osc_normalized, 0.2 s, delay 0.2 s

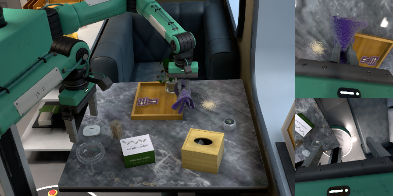R 448 -224 1091, 0 0 -100, 0 -100 0, 110. L 579 321 879, -2 -1 -100, -97 -24 2, 16. Camera 908 -956 1683, -30 79 -53, 95 31 -8

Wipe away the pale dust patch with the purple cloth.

[0.000, 0.000, 0.000, 0.000, 0.000, 0.000, -1.00, 0.128, 0.078, -0.129, 0.000, -0.002, -0.004, 0.85]
